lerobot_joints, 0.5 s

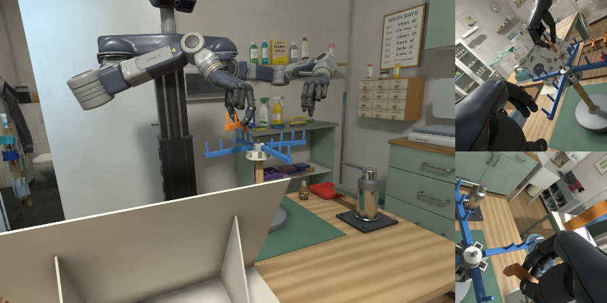R joints 9 79 -71 86 50 -73 29, 543 87 320, 15 -2 -99, 74 67 10, 7, tips 15 36 124, 23 58 125, 6 57 125, -10 42 56, -22 41 51. L joints 94 84 -86 88 135 -65 -67, 444 376 322, 22 -27 -94, -60 72 -35, 40, tips 15 -19 125, 24 -74 125, 6 -74 125, -10 -40 66, -21 -39 59. Torso joints 711. Base. Camera 1178 -178 402, -92 32 -23, 34 94 -5
{"right_j1.pos": 9.2, "right_j2.pos": 78.8, "right_j3.pos": -71.5, "right_j4.pos": 85.6, "right_j5.pos": 50.1, "right_j6.pos": -72.6, "right_j7.pos": 28.6, "right_grip.pos": 7, "right_thumb_x.pos": 15.0, "right_thumb_y.pos": 35.6, "right_thumb_z.pos": 123.7, "right_index_x.pos": 23.4, "right_index_y.pos": 57.8, "right_index_z.pos": 124.7, "right_middle_x.pos": 5.8, "right_middle_y.pos": 56.8, "right_middle_z.pos": 125.1, "right_ring_x.pos": -10.3, "right_ring_y.pos": 41.9, "right_ring_z.pos": 56.1, "right_little_x.pos": -21.8, "right_little_y.pos": 41.5, "right_little_z.pos": 51.4, "left_j1.pos": 94.0, "left_j2.pos": 83.8, "left_j3.pos": -85.6, "left_j4.pos": 87.8, "left_j5.pos": 134.7, "left_j6.pos": -65.3, "left_j7.pos": -66.9, "left_grip.pos": 41, "left_thumb_x.pos": 15.2, "left_thumb_y.pos": -19.5, "left_thumb_z.pos": 124.5, "left_index_x.pos": 23.9, "left_index_y.pos": -74.1, "left_index_z.pos": 125.3, "left_middle_x.pos": 6.5, "left_middle_y.pos": -73.9, "left_middle_z.pos": 125.0, "left_ring_x.pos": -9.8, "left_ring_y.pos": -40.1, "left_ring_z.pos": 66.2, "left_little_x.pos": -21.5, "left_little_y.pos": -39.4, "left_little_z.pos": 59.3, "t1.pos": 710.5, "forward.pos": 0.0, "left.pos": 0.0, "turn_left.pos": 0.0}

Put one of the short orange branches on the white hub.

{"right_j1.pos": 2.9, "right_j2.pos": 76.0, "right_j3.pos": -74.4, "right_j4.pos": 77.9, "right_j5.pos": 49.4, "right_j6.pos": -68.1, "right_j7.pos": 26.0, "right_grip.pos": 0, "right_thumb_x.pos": 15.6, "right_thumb_y.pos": 53.5, "right_thumb_z.pos": 116.7, "right_index_x.pos": 22.4, "right_index_y.pos": 49.6, "right_index_z.pos": 121.8, "right_middle_x.pos": 5.4, "right_middle_y.pos": 47.3, "right_middle_z.pos": 120.8, "right_ring_x.pos": -10.3, "right_ring_y.pos": 42.9, "right_ring_z.pos": 56.1, "right_little_x.pos": -21.5, "right_little_y.pos": 41.5, "right_little_z.pos": 51.0, "left_j1.pos": 94.0, "left_j2.pos": 83.8, "left_j3.pos": -85.6, "left_j4.pos": 87.9, "left_j5.pos": 134.6, "left_j6.pos": -65.2, "left_j7.pos": -66.9, "left_grip.pos": 41, "left_thumb_x.pos": 15.0, "left_thumb_y.pos": -19.5, "left_thumb_z.pos": 124.5, "left_index_x.pos": 24.4, "left_index_y.pos": -74.3, "left_index_z.pos": 125.3, "left_middle_x.pos": 5.7, "left_middle_y.pos": -74.2, "left_middle_z.pos": 125.7, "left_ring_x.pos": -9.8, "left_ring_y.pos": -40.4, "left_ring_z.pos": 65.6, "left_little_x.pos": -21.3, "left_little_y.pos": -39.4, "left_little_z.pos": 59.3, "t1.pos": 711.1, "forward.pos": 0.1, "left.pos": 0.1, "turn_left.pos": 0.0}
